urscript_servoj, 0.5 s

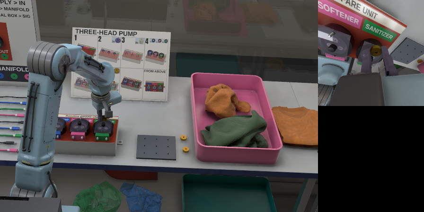R joints 11 22 -11 112 -8 54 -76, 478 -152 118, 0 0 -100, 59 -81 0, 22. Torso joints 471. Camera -809 -322 1177, 79 -3 -61, 1 -100 5
servoj([0.1980, 0.3796, -0.1913, 1.9607, -0.1481, 0.9409, -1.3284])
rq_move(177)
set_torso([0.471])

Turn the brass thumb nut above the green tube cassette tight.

servoj([-0.0132, 0.4280, -0.4531, 1.9245, -0.0151, 0.9818, -0.3502])
rq_move(254)
